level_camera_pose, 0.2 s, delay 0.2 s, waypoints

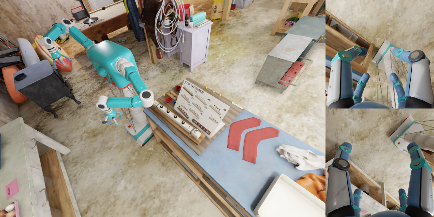R -1033 612 1124, 0 100 -2, 72 -1 -69, 126, tips 0 -73 123, 72 0 123, 0 72 123, -72 0 123. L -486 827 581, -1 100 -1, -83 -1 -56, 68, tips 0 41 123, 40 0 123, 0 -41 123, -40 0 123. Base. Camera 1849, -11 78 62, 99 14 0
R242653531500600498572499431126t500500500i500500500m500500500r500500500 L378707395499600499417499444068t500500500i500500500m500500500r500500500 B500500500

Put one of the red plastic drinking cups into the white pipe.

R242653531500600499573499431126 L379707395499600499417499444068 B476502459
